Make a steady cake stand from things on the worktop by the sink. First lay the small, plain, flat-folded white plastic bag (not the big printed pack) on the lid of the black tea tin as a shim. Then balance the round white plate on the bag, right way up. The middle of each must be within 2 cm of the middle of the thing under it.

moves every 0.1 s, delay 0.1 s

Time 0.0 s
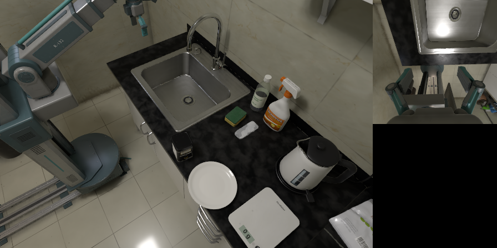C555 R444652491500600500556500417096e423606481

hold
R502501497
R504503492
R510507481
R516511470
R524516457
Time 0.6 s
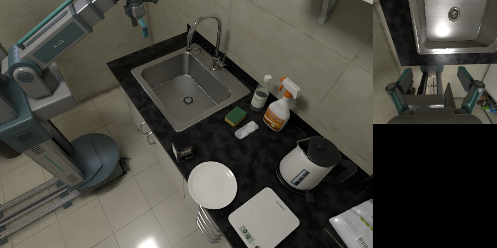C555 R445653488500600500556500417096e425607478

R530520448
R536522442
R539523441
R543523441
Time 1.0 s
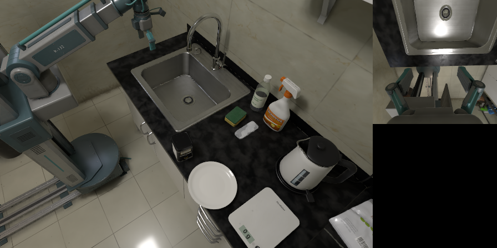C555 R455660471500600500556501417096e433612465

R546524443
R549524446
R552523448
R554523451
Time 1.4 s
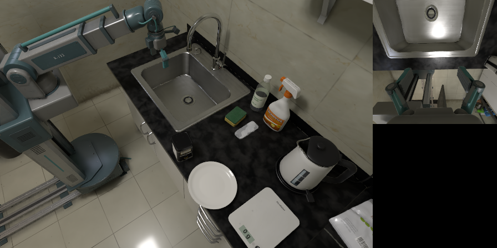C555 R471668451500600501556501417096e447618448

R557523453
R559522456
R560522458
R562522460
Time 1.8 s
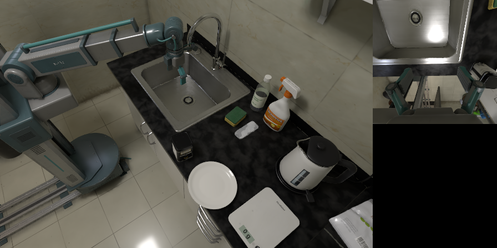C555 R490676434499600500556501417096e466625434

R563522462
R565521464
R566520466500499499495
R568520469
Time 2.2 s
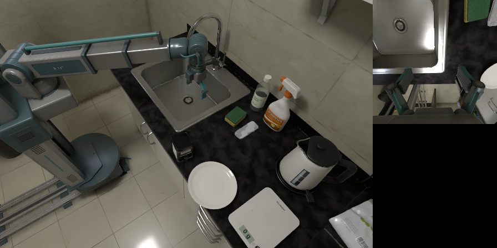C555 R512684421500600500556501417096e488631422

R569520471500499500485
R570520473
R570520474499500500477
R569521476
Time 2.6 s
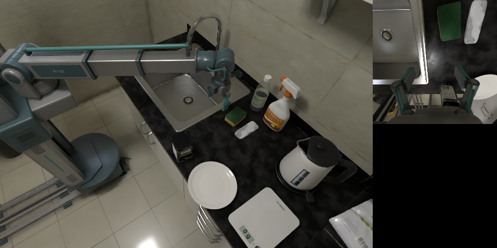C555 R536691410499600501557501418082e512637413

R567523478499500499489
R559526481
R549532483
R536535486
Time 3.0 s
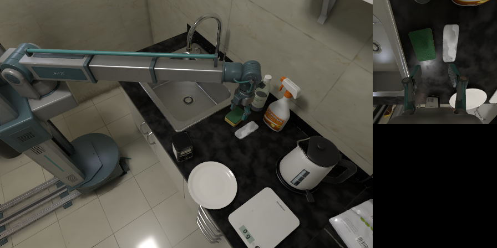C555 R560699402500600500557500418063e536643406

R524535489
R514530492
R507522495
R503513497
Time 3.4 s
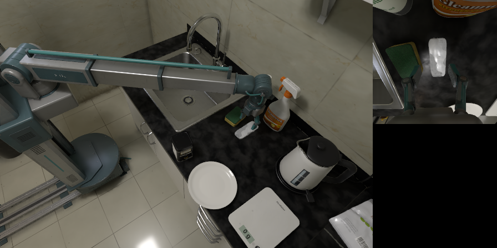C555 R570711398500600500557500418063e546654402

hold
hold
hold
R500500500
R500502500
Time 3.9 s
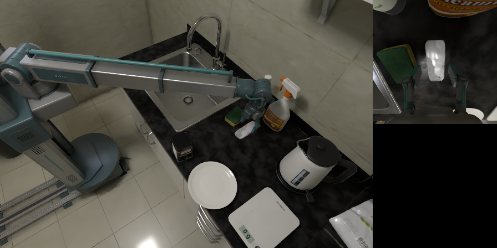C555 R571714397500600500557500418063e546657401

R500505499
R500507499
R500507498
R500507499
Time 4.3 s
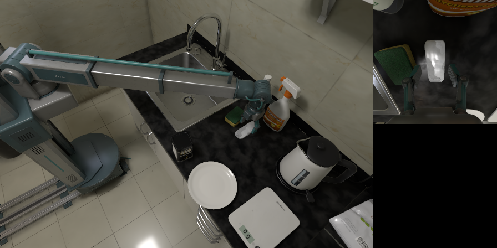C555 R571716397500600500557500418063e546658401

R500506499
R500507499
R500507499
R499507499
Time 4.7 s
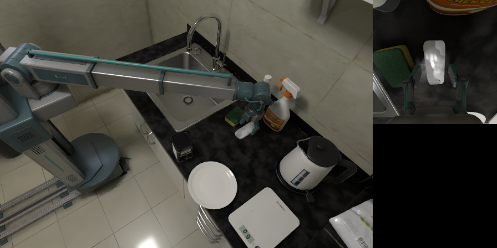C555 R571718397500600500557500418063e546660401

R499507499
R499507499
R500507499
R500507500
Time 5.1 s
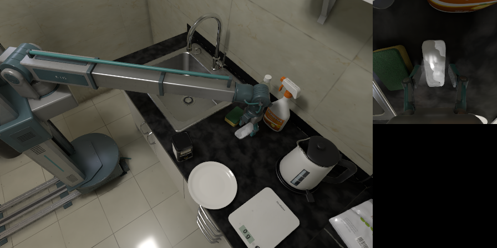C555 R571721396500600500557500418063e546663400

R500507500
R500507500
R500507500
R500507500
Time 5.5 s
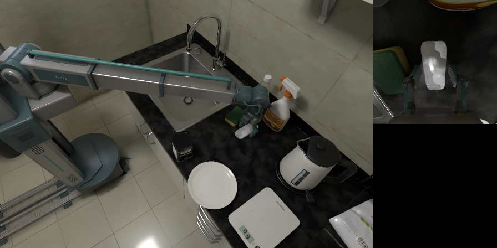C555 R571723396500600500557500418063e546665400

R500500500
hold
hold
hold
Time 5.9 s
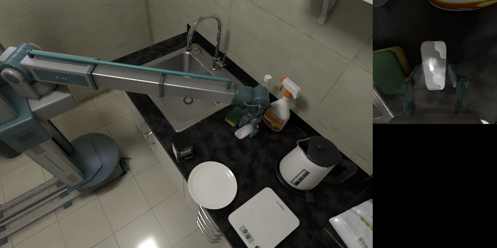C555 R571723396500600500557500418063e546665400

hold
hold
R500498500
R500495500500500500469
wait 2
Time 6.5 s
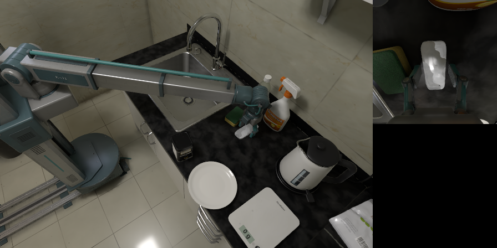C555 R571723396500600500557500418063e546665400

hold
hold
hold
hold
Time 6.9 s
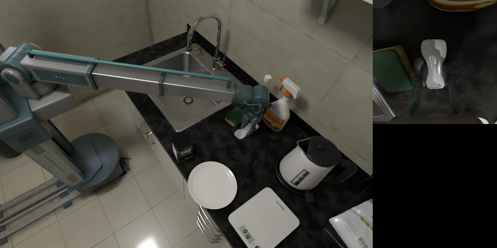C555 R571722396500600500557500418032e546664400

hold
R500496500
R498490499500501500500
R490479496500505500500
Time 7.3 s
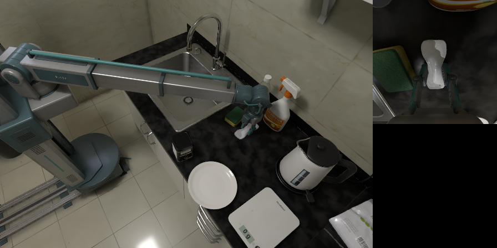C555 R571722396500600500557500418032e546664400

R481471493500511500500
R467463487500518500500
R456458483500524500500
R447456479500529500500
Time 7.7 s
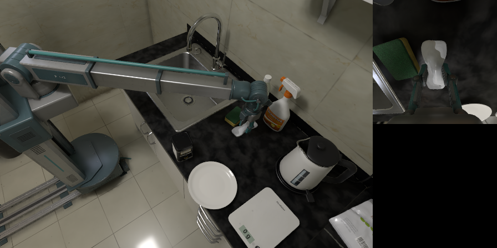C555 R565713394500600500548500412033e541656398

R443456478500532500500
R441457477500533500500
R440459477500533500500
R438464476500533500500
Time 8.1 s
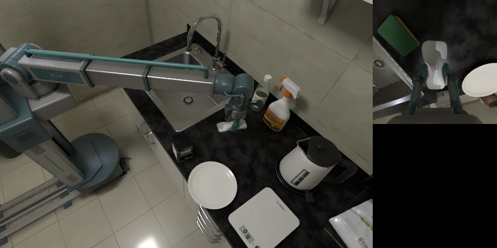C555 R546697387500600500513500401034e522642392

R436471476500533500500
R434481474500533501500
R432490473500533501500
R434498474500533501500
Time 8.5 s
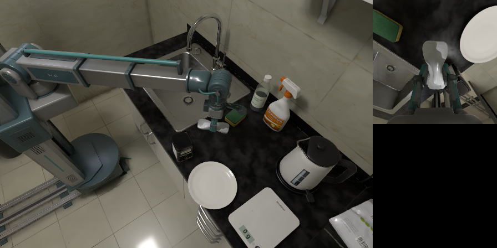C555 R524686378501600500472500404032e500632385

R438504476500532500500
R449508481500530500500
R460510484500526500500
R474510490500520500500
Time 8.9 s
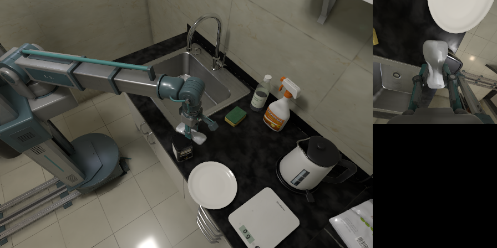C555 R502686369500600500438500422032e478633378

R485508494500513500500
R493505497500507501500
hold
hold
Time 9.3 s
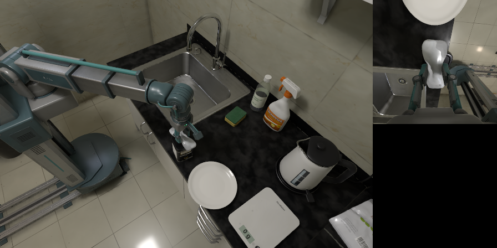C555 R495689366501600500424500436032e471636376

hold
R500502501
R500503500
R500506500
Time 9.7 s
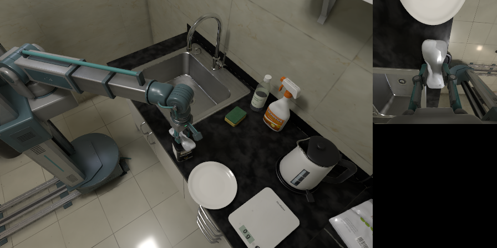C555 R494690366500600500423500436032e472636376

R500507500
R500508500
R500506500500500500504
hold
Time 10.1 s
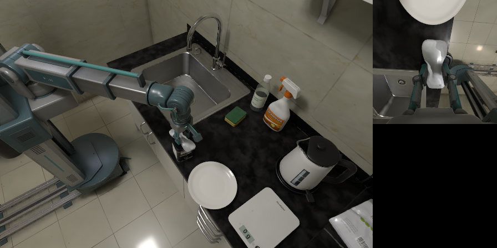C555 R494692366500600500423500436032e472638376

hold
hold
hold
hold
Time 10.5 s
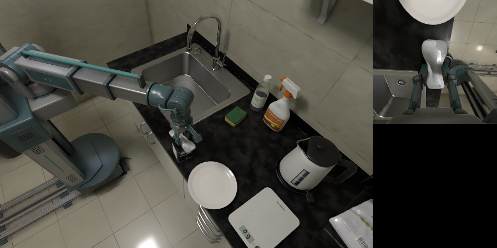C555 R494693366500600500423500436032e472638376

hold
hold
R501500500500500500526
hold
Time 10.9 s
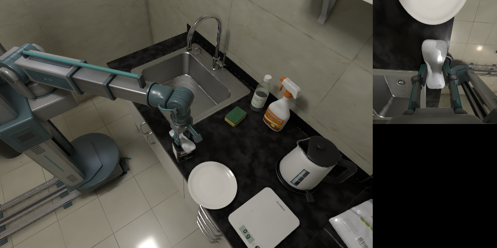C555 R494693366500600500423500436036e472638376

hold
hold
hold
hold
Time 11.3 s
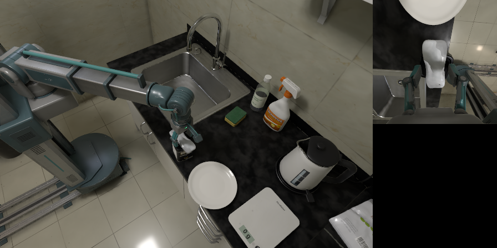C555 R495693366500600500423500436062e472638376

R499496500
R499491499500500499500
R499485493501500498500
R500482485503500496500
R499483470506500493500
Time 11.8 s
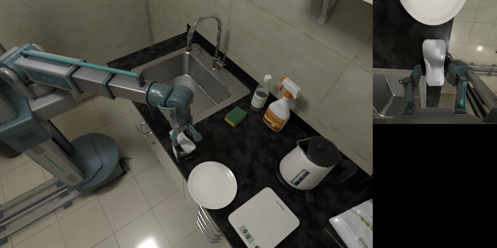C555 R494690366501600500423501436062e471636375

R499487456509500489500
R498493443512500486500
R499500435514500484490
R500510433514500483500
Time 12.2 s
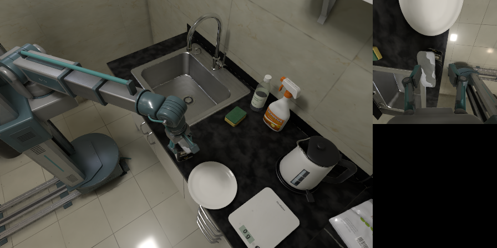C555 R494685352512599510424515437062e466632359

R501518433514500482476
R502526435514500482500
R503531438514500482483
R505535442514500482500
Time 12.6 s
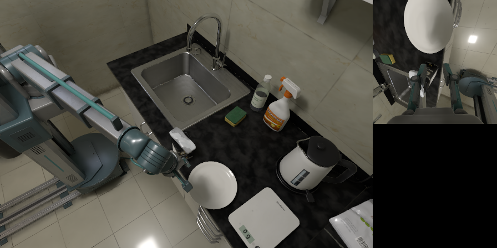C555 R494690329532591527430542442038e457641329

R506536449514500482489
R508535461514500482500
R510533475514500483500
R511530490513501485500
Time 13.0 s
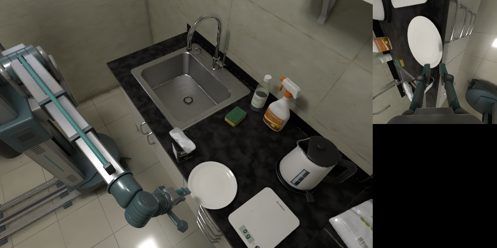C555 R497703310550576542442565451022e451659305

R511525500511501487500
R509519505509500490500
R506512506506500493500
R504506503
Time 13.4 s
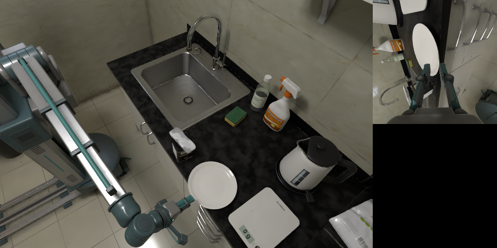C555 R500712308562559552454580462022e449675298

hold
hold
hold
R501503502
R503507503
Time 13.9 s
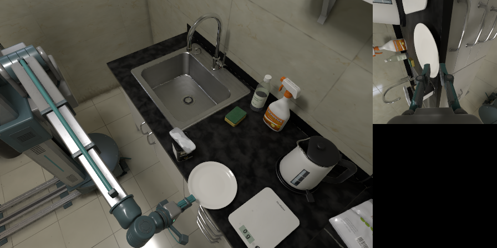C555 R501713309564556553457583464022e449678298

R505513505
R508516506
R509514508
R510510508
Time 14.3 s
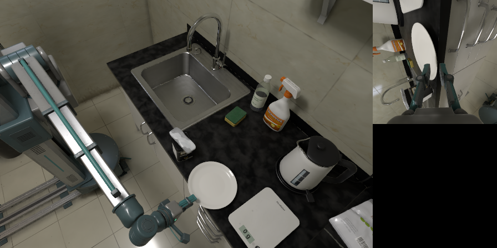C555 R503717311564556553457583464022e450682299

R510505508
R510502508
R509500507
R507500506
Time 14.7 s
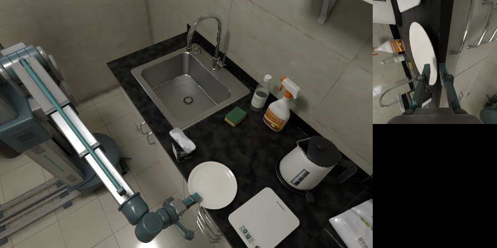C555 R506720313564556553457583464022e453684301

R505500504
R503500503
R502500502
hold
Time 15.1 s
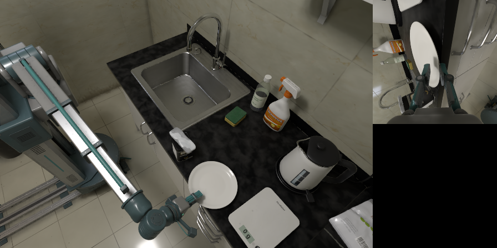C555 R508720315563556553457583464022e455684303

R500500501500500499479
R500500500
hold
hold
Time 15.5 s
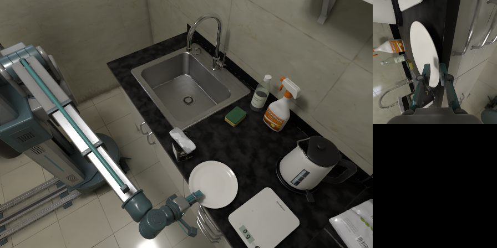C555 R509720316564556553457583464018e455684303

hold
hold
hold
hold
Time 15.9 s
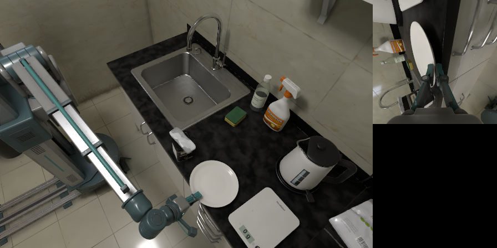C555 R509720315564556553457583464005e455684303

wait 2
R500498500501500499500
R500494500502500498500
R500488500505500495500
R499481499507500493500
R499472499508500491500
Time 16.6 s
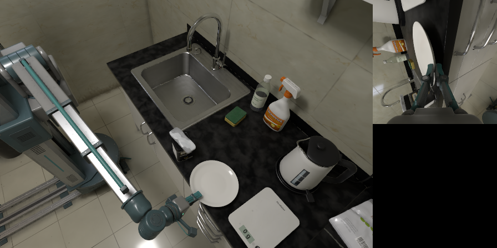C555 R509718316565553555460585466005e455684302

R499462499507500491500
R500453500506500492500
R499448500
R499445501
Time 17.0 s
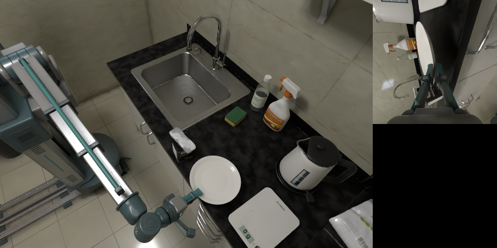C555 R508707315569542558467591473004e452679300

R497446503
R492453509
R486462516
R477475526
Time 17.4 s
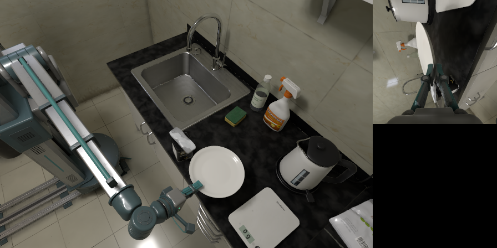C555 R508688316570541559469591474004e451664301

R470485534
R464495540
R462499543
R461501544
